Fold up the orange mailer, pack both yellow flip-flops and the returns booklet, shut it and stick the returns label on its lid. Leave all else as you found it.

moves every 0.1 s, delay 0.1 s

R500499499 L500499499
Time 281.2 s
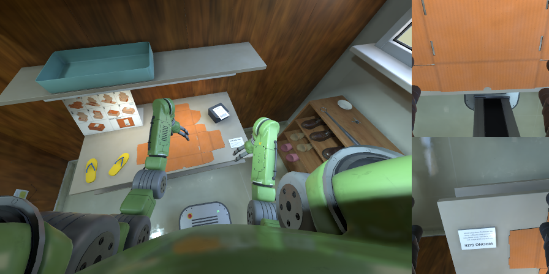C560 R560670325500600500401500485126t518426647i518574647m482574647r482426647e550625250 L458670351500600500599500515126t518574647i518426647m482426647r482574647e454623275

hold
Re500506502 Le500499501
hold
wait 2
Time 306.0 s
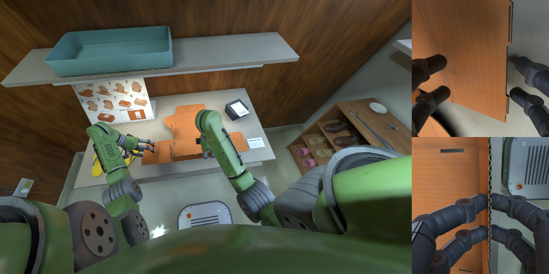C560 R505656323500600501515500401000t519501643i518514644m482514643r482502643e544620262 L420678334550587506414550489067t519541646i518459647m482459646r482541647e432626266

R501514499 L521497502
R501525499 L515496501
R500533499 L510495500
R500534499 L509492500
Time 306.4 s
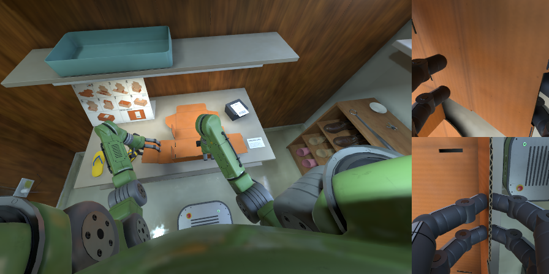C560 R505664324500600500515500401000t519501643i518514644m482514643r482502643e544624262 L428676335549587506414550489067t519541646i518459647m482459646r482542647e436627265

R500530499 L510488500
R501520499 L514477501
R501510499 L518468501t500499500
L524464502
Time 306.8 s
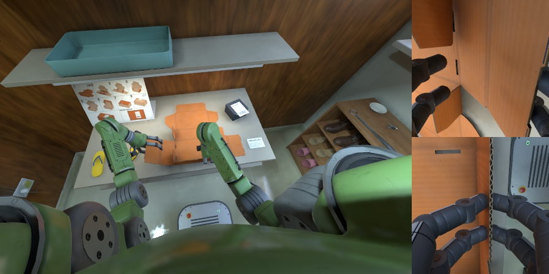C560 R505674324500600500515500401000t519502643i518514644m482514643r482502642e545631260 L433669335549587507414550489067t519542646i518459647m482459646r482541647e438627264

L529466503
L533469504
L536472504
L539477504e511492501
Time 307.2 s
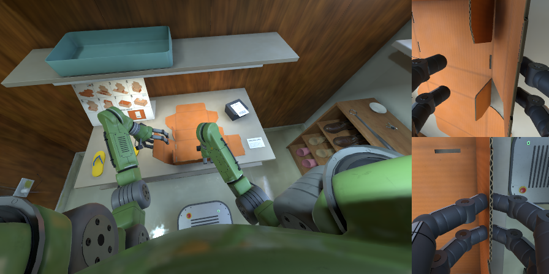C560 R505675324500600501515501401000t519502643i518514644m482515643r482502642e545631261 L445656337549587507414549489067t519541647i518459647m482459646r482542647e442623264

L541483504e511495501
L541490504r500498499
L540494504
L537500504
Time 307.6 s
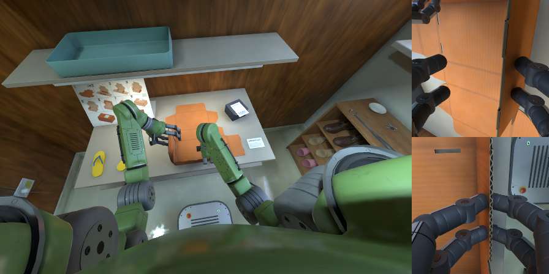C560 R505675324500600501515501401000t519502643i518514644m482515643r482502642e545631261 L462650339549587506414549489067t519541646i518459647m482459646r482542646e446622265

Rt499514491m501475488r500526482 L533507503r500498500
L529513503
L527519502
L522524501
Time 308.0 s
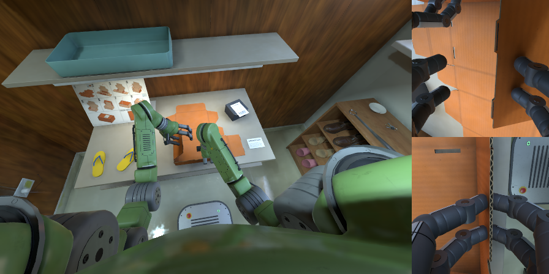C560 R505675324500600501515501401000t518502643i518514644m482515643r482502642e545631261 L475654341549587506414549489067t519541646i518459647m482459646r482543646e450626266

L517526501r500496501
L509517500r500496501
L504507499r500498500
Lt500501500r500501500
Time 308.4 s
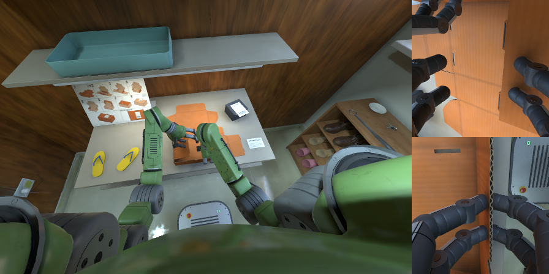C560 R505675324500600501515501401000t518502643i518514644m482515643r482502642e545631261 L481662341549587506414549489066t518540646i518459647m482459646r482539647e452630264

hold
Lr500502500
hold
hold
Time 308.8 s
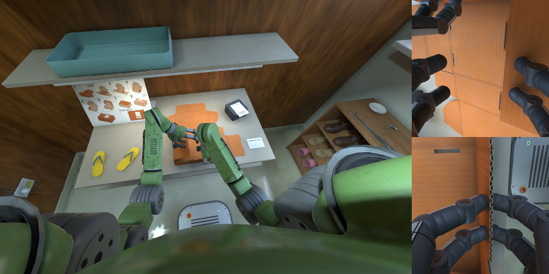C560 R505675324500600501515501401000t518502643i518514644m482515643r482502642e545631261 L481662341549587506414550489067t518541646i518459647m482459646r482540647e452630264

Rt500509495i500480490m500484493r500516490 L498485499499499512500t500496500i500504500m500505500r500495500
Rt500502499i500496499m500497499r500503499 L496471499497498524500t500490500i500510500m500510500r500490500
Rt500499500i500501500m500501500r500499500 L500469498498501526500t500488500i500512500m500512500r500488500
Rt500498500i500501500m500501500r500499500 L503478494498508522500t500488500i500512500m500512500r500488500
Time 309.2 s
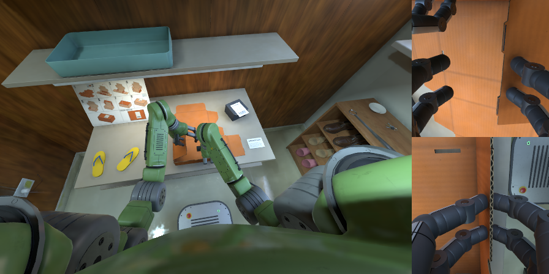C560 R505675324500600500515500401000t518501643i518516644m482516644r482501643e545631261 L479655341530595505406530487055t518535646i518464647m482465647r482535647e455626266

Rt500497500i500501500m500501500r500498500 L501491487500517515500t500495499i500508498m500508498r500492498
R501498499t500497500i500501500m500501500r500497500 L498500482502525508500t500484496i500523493m500523493r500477493
R501486495t500487502i500508501m500508501r500486502 L497506478502529504500t500499500i500502500m500501500r500498500
R501474492500501500500t500479503i500516502m500516502r500477503 L497507477502530503500t500496499i500507499m500506499r500494499
